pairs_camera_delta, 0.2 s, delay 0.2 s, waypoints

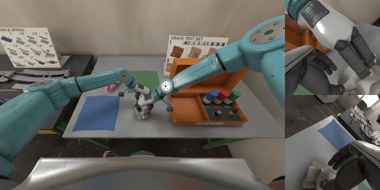R 11 87 570, -4 58 81, -100 -2 -3, 36, tips 15 21 124, 21 72 125, 4 72 125. L 7 34 610, 3 64 77, -100 2 3, 37, tips 15 -21 124, 21 -72 125, 4 -73 125. Base. Head 0 54. Camera 1399, 0 -58 -81

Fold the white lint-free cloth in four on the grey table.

R: position x=+9 y=-11 z=-15 rotation rx=+0.0 ry=+2.0 rz=+2.8 grip=-1 thumb thumb_x=+0 thumb_y=+0 thumb_z=+0 index index_x=+0 index_y=+0 index_z=+0 middle middle_x=+0 middle_y=+0 middle_z=+0 | L: position x=-8 y=-7 z=-18 rotation rx=+0.1 ry=-0.3 rz=-0.4 thumb thumb_x=+0 thumb_y=+1 thumb_z=+0 index index_x=+0 index_y=+0 index_z=+0 middle middle_x=+0 middle_y=+0 middle_z=+0 | base forward=+0 left=-1 turn_left=+0.0
